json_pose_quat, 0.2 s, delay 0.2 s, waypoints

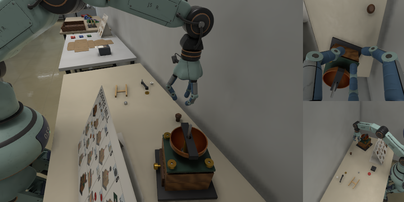R 597 -210 985, -3 2 -100, 88 -48 -3, 40, tips 0 -29 146, 24 14 146, -24 14 146. Base. Camera 314 -606 1303, 30 76 -57, 93 -37 -1
{"arm": {"position": [0.597, -0.210, 0.985], "rotation": [0.014, -0.860, -0.510, 0.009], "gripper": 0.040, "thumb": [0.000, -0.029, 0.146], "index": [0.024, 0.014, 0.146], "middle": [-0.024, 0.014, 0.146]}, "base": [0.000, 0.000, 0.000]}

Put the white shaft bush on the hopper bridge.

{"arm": {"position": [0.630, -0.075, 0.946], "rotation": [0.003, -0.896, -0.444, -0.013], "gripper": 0.041, "thumb": [0.000, -0.028, 0.146], "middle": [-0.025, 0.015, 0.147]}, "base": [0.000, 0.001, 0.000]}
